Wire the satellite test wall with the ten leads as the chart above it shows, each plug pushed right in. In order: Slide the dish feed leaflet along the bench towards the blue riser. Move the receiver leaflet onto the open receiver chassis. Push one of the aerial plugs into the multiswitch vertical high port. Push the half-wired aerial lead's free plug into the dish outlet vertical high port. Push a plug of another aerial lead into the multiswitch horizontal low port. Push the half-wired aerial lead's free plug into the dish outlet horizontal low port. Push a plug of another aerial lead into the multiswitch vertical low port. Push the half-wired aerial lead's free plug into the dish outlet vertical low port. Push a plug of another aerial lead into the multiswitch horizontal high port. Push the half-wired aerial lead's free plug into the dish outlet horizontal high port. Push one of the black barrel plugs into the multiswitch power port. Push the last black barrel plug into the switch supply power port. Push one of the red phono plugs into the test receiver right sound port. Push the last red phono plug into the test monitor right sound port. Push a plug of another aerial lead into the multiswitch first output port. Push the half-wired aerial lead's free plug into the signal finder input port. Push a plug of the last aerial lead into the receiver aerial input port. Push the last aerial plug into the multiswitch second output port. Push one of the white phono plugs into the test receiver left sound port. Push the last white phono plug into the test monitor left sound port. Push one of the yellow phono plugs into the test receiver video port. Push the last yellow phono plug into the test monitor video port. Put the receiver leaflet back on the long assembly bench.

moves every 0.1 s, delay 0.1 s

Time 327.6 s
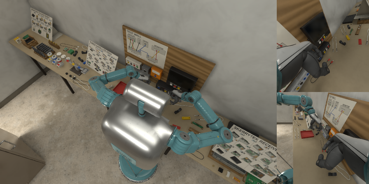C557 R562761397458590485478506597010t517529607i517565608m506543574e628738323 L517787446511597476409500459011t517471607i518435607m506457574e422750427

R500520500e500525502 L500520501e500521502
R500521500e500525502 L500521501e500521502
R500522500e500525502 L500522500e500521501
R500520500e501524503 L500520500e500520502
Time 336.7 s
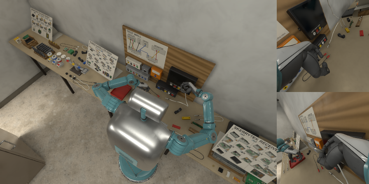C557 R588766431415551512508491599000t519535606i519555608m506546562e625775334 L518812446511597476409500459011t517471607i518435607m506457574e421776430

R492434499501499508500i504484489e505475515
R492434498500500506500t502518489i504483488
R493436496500501503500
R496440492500503501500
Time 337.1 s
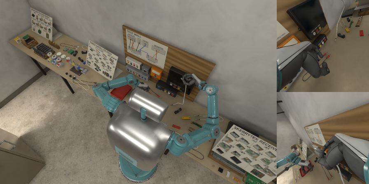C557 R585734430410542512509492599000t519535606i519555608m506546562e628760342 L517812446511597476409500459011t517471607i518435607m506457574e421776430

R504452485499511500500
R515466477498519499500t502516490i504484489
R525479468498526500500t501513493i503487492
R531487463497531500500t501515491i503485490
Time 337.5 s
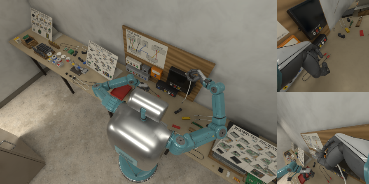C557 R589718423415543529529493596000t519535606i519555608m506546562e632752337 L517812446511597476409500459011t517471607i518435607m506457574e421776430

R533491461496533500500t502517490i504484489
R533492461496534501500t502518489i504483488
R533493461496534502500
R533492461496534502500
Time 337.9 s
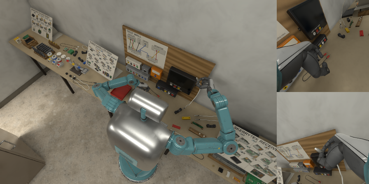C557 R606714405442545568576499565000t518535606i519556608m506546562e637743307 L517812446511597476409500459011t517471607i518435607m506457574e421776430

R532492462496534502500
R532492462496533503500
R531493464496532503500
R529494467497530503500
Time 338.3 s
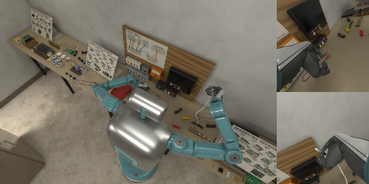C557 R619711391474547584596504527000t518535606i519556608m506546562e636738299 L517812446511597476409500459011t517471607i518435607m506457574e421776430

R522495475498523502500
R515497484498515502500
R507499493498508501500e501494503
Rt502516491i504484489
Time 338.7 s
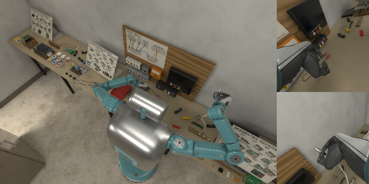C557 R629709382499548588600507497000t518535606i519556608m506546562e636734298 L517812446511597476409500459011t517471607i518435607m506457574e421776430

Rt501512493i503488492
Rt501508496i502491495m500500499
Ri502492495
hold
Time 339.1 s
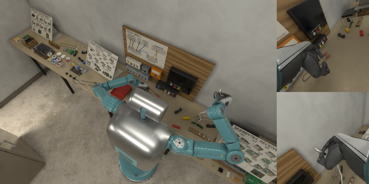C557 R629709382500549587600507496000t519535606i519556608m506546562e636733298 L518812446511597476409500459011t517471607i518435607m506457574e421776430

Rt500508496m500500501
B500503500
B500508500
B500514500
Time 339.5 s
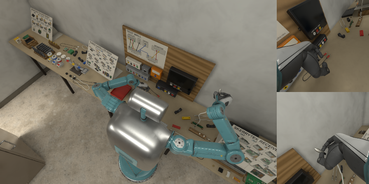C557 R628709382500549587600507496001t518535606i520556608m506546562e635733299 L517812447510597476409500459011t517471607i518435607m506457574e420776431

B500520500
B500525500
B499530500
B499536500
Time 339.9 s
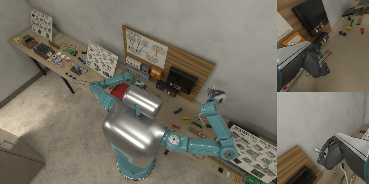C557 R620709388500549587600507496000t518535606i520556608m506546562e629733303 L509812452511597476409500459011t517471607i518435607m506457574e414776435

B500541500
B500545500
B499549500
B499553500
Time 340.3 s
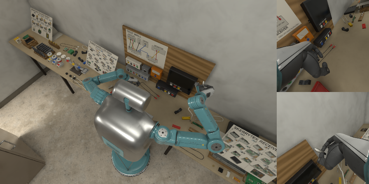C557 R604709398500549587600507496001t518535606i520556608m506546562e614733313 L493812462511597476409500459011t517471607i518435607m506457574e398776444

B499556500
B500560499
B500563499
B499565500
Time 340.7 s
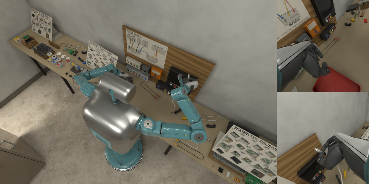C557 R583709412500549587600507496001t518535606i520556608m506546562e592733326 L471812476511597476409500459011t517471607i518435607m506457574e377776458

B499567500
B499569500
B499571500
B499571500
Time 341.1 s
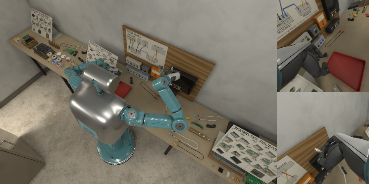C557 R553709431500549587600507496001t518535606i520556608m506546562e560733347 L442812495511597476409500459011t517471607i518435607m506457574e345776479

B499571500
B499571500
B500571500
Rt502508497 B500569500
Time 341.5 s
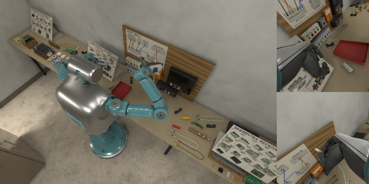C557 R530709446500549587600507496001t518535606i520556608m506546562e540733360 L418812510511597476409500459011t517471607i518435607m506457574e325776492

B499568500
B499566500
B499563499
B499560499
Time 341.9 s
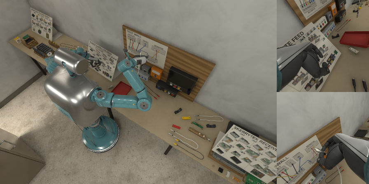C557 R504709463500549587600507496001t519535606i520555608m506546562e514733377 L393812527511597476409500459011t517471607i518435607m506457574e299776509

B499558500
B500554500
B500550500
B500546500
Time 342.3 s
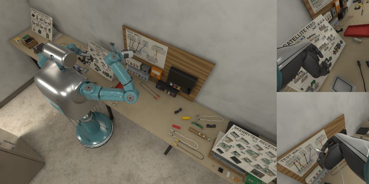C557 R483709476500549587600507496001t519535606i520555608m506546562e492733391 L371812541511597476409500459011t517471607i518435607m506457574e277776523

B499541500
B499536500
B500531500
B500526500
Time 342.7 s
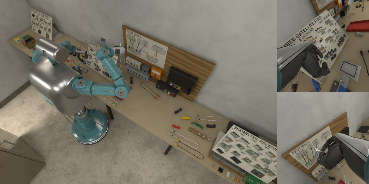C557 R468709486500549587600507496001t519535606i520555608m506546562e476733401 L356812551511597476409500459011t517471607i518435607m506457574e261776534

B500521500
B500515500
B500509500
B500504500
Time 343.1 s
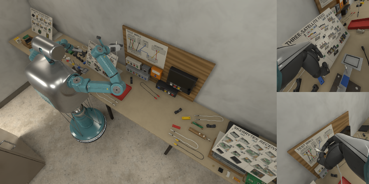C557 R461709491500549587600507496001t519535606i520555608m506546562e468733407 L349812555511597476409500459011t517471607i518435607m506457574e253776539

hold
hold
hold
hold
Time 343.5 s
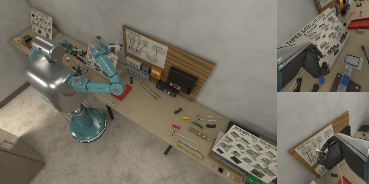C557 R461709491500549587600507496001t519535606i520555608m506546562e467733407 L349812556511597476409500459011t517471607i518435607m506457574e253776540

hold
Re500503504
Re502508512
Re503512519
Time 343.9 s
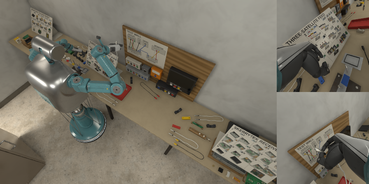C557 R461709491500549587600507496001t519535606i520555608m506546562e468734408 L349812556511597476409500459011t517471607i518435607m506457574e253776540

Re503514522
Re502513522
Re501510518
hold
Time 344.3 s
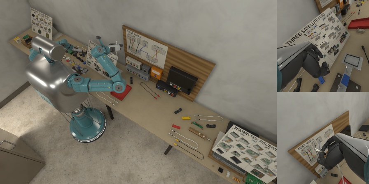C557 R461709491500549587600507496001t519535606i520555608m506546562e469739416 L349812556511597476409500459011t517471607i518435607m506457574e253776540

hold
hold
R506500495500502500500e500498487
R514500490500504499500e499496473
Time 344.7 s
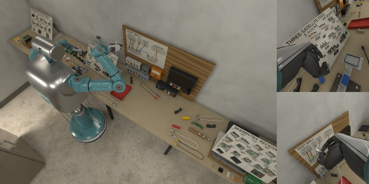C557 R461709491500549587600507496001t519535606i520555608m506546562e469740419 L349812556511597476409500459011t517471607i518435607m506457574e253776540

R525500482500507499500e496494459
R531500477500508499500e493495457
R522500483500506499500e494497472
hold
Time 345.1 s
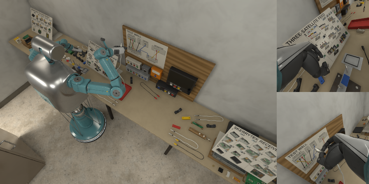C557 R472710482510549587599505485001t519535606i520555608m506546562e467738402 L349812555511597476409500459011t517471607i518435607m506457574e253776540

hold
R500500501
hold
Re501502506
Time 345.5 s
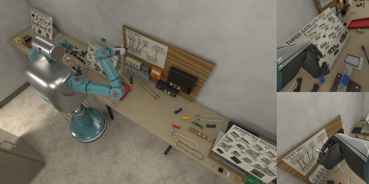C557 R473710483511549586599505485001t519535606i520555608m506546562e466738401 L349812556511597476409500459011t517471607i518435607m506457574e253775540

Re503508514
Re504512520
Re504515525
Re503515528
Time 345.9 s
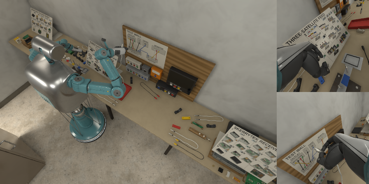C557 R473709483511549587599505485001t519535606i520555608m506546562e468741406 L349812556511597476409500459011t517471607i518435607m506457574e253776540

Rt502509495e502511520
Rt502508496
hold
Rt501508496
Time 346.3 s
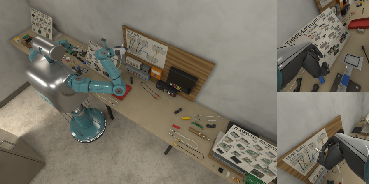C557 R473710483511549587599505485001t520535606i520555608m506546562e468746414 L349812556511597476409500459011t517471607i518435607m506457574e253776540

hold
hold
R518500487500505500500e497496471
R536501474500509500500e490488442
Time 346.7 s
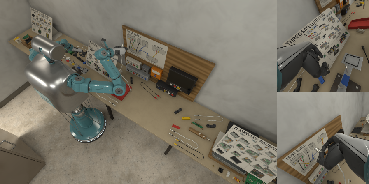C557 R473710483511549586599505485001t520535606i520555608m506546562e468745414 L349812556511597476409500459011t517471607i518435607m506457574e253776540

R544500467500511499500t501509495i501491494e483481432
R543500468500511499500t501511494i501489493e479480440
R543500470500512498500t501513493i501488492e475476447
R543500470500512498500t501515492i501486490e472471454
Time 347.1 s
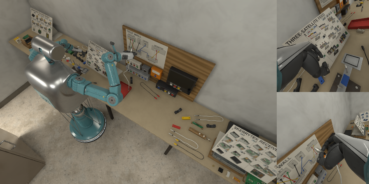C557 R492710469526549583595504469001t520535606i521556608m506546562e462739389 L349812555511597476409500459011t517471607i518435607m506457574e253776540

R543499469500512498500t502517490i501484488e475472466
R542501469500512499500t503518489i502483487e482482478
R538507473499511499500i503483488
R532516478499509499500
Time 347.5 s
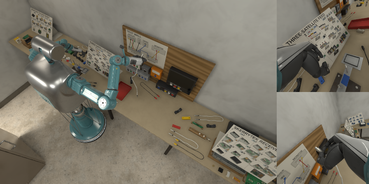C557 R511710456540549577588502453000t520536606i519555607m506546562e453729374 L349812556511597476409500459011t517471607i518435607m506457574e253776540

R520530486499506499500t501516491i503485490
R508542494498504500500i504484489
R496550503497502502500t501518490i504483488
R489554510495501503500
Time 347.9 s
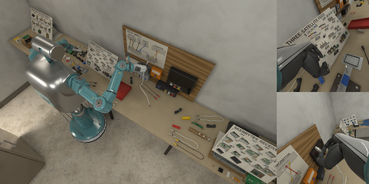C557 R519725451547551572584500446000t520536606i519555608m506546562e447725368 L349812556511597476409500459011t517471607i518435607m506457574e253776540

R483553516494500504500
R478550520493499506500
R474546524493498507500t501516491i504484489
R472543527493498508500t501512494i503488492m500500499
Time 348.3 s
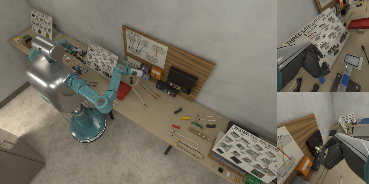C557 R509750460541561567584502447000t520536606i519556608m506546562e450727371 L349812556511597476409500459011t517471607i518435607m506457574e253776540

R471541529493498509500t500507497i502491495
R469540530493497510500i502492495
R469540530494496508500
R469540529494496505500m500500501
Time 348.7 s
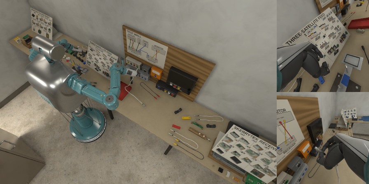C557 R495768472530572562586507450000t520535606i520556608m506546562e459739383 L349812556510597476409500459011t517471607i518435607m506457574e253776540

R469542527495497501500
R470543526497497498500
R471544525497497496500
R471545525498498495500
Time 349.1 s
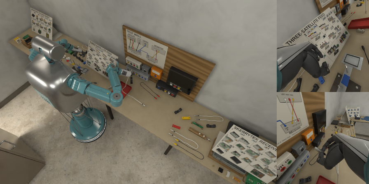C557 R484784482529575560588504453000t520535606i520556608m506546562e463751393 L349812556510597476409500459011t517471607i518435607m506457574e253776540

R471546525498497495500
R474547524497496497500
R482550522496496504500
R490554521494495512500e494519516
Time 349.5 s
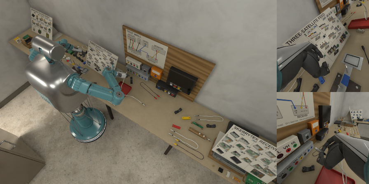C557 R472807494528577557591499458000t520535606i520556608m506546563e461772410 L349812556511597476409500459011t517471607i518435607m506457574e253776540

R498558520492493518500t500508496i501491494e496511512
R504558520492492522500t500510494i501489492e497509512
R509552522493496520500t501512493i502487491e495511519
R513543525495502515500t501515492i502486490e493514528
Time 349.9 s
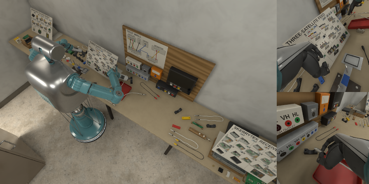C557 R471830501503587550592518465001t519535606i521555608m506546563e459776414 L349812556511597476409500459011t517471607i518435607m506457574e253776540

R516531528498509509500t501517490i501484488e490514535
R517522528500513504500t502518489i504483487e489513538
R515513522500512501500i504483488
R510507515500509500500
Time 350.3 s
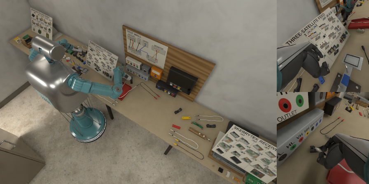C557 R477844513499589547583526451000t520536606i519555608m506546563e454783432 L349812556510597476409500459011t517471607i518435607m506457574e253776540

R506502507
R502500502501502499500t501514492i503486490
Rt500510495i502489493m500500499
Rt500507497i502492495
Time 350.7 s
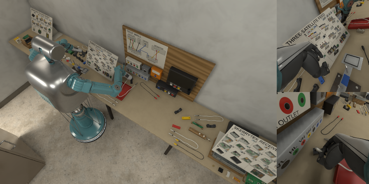C557 R479844515502588547581526447000t519535606i520556608m506546562e453784434 L349812556511597476409500459011t517471607i518435607m506457574e253776540

hold
hold
R501500500
R502500500
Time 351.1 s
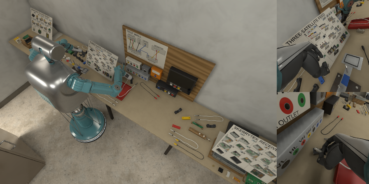C557 R479844515502588547581526447001t519535606i520555608m506546562e453784434 L349812556511597476409500459011t517471607i518435607m506457574e253776540

hold
hold
hold
hold
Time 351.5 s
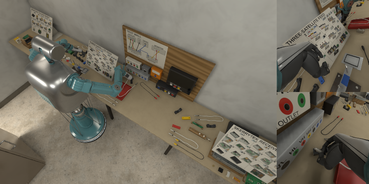C557 R479844515502588547581526447001t519535606i520555608m506546562e453784434 L349812556511597476409500459011t517471607i518435607m506457574e253776540

hold
hold
R500500501
R503501504499500501500
R506502508498499501500
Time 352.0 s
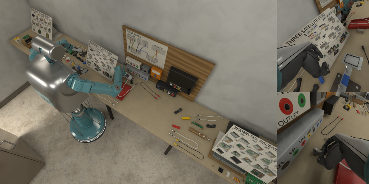C557 R480844516502588547581526447001t519535606i520555608m506546562e453784435 L349812556511597476409500459011t517471607i518435607m506457574e253776540

R509503512498499501500
R511504513498499501500
R510503513498499501500
R508502510498499501500
